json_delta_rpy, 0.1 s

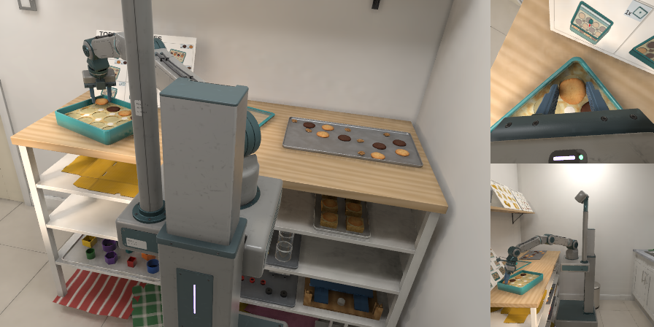R 524 634 61, 26 19 -95, 59 -81 0, 47. Base. Camera -745 -189 630, 85 16 -50, 22 -97 6

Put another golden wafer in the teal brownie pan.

{"arm": {"position": {"x": -0.2, "y": -0.8, "z": -3.2}, "grip": 0.39}}
